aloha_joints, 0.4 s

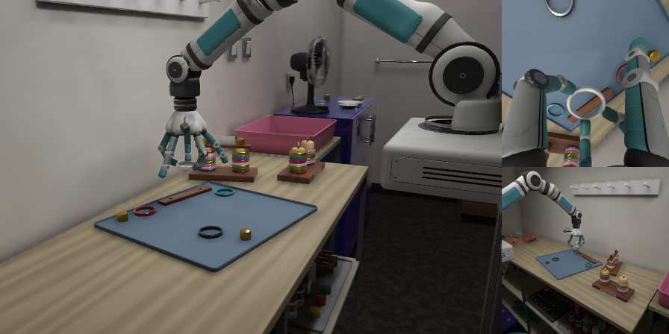R joints -1 49 78 0 54 21, 701 8 128, 0 0 -100, 93 -36 0, 54, tips 0 -36 138, 98 -32 141, 20 29 135, -20 27 134, -100 -32 139. Torso joints 741. Base. Camera 36 965 443, 43 -86 -27, -89 -45 0
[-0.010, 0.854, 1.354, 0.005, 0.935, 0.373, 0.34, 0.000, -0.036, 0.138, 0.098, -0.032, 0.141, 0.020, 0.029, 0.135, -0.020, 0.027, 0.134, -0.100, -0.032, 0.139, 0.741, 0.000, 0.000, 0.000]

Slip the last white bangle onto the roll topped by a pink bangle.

[0.142, 0.758, 1.445, 0.004, 0.944, 0.302, 0.24, 0.000, -0.032, 0.136, 0.105, -0.034, 0.135, 0.019, 0.025, 0.134, -0.019, 0.025, 0.134, -0.100, -0.032, 0.139, 0.741, 0.000, 0.000, 0.000]
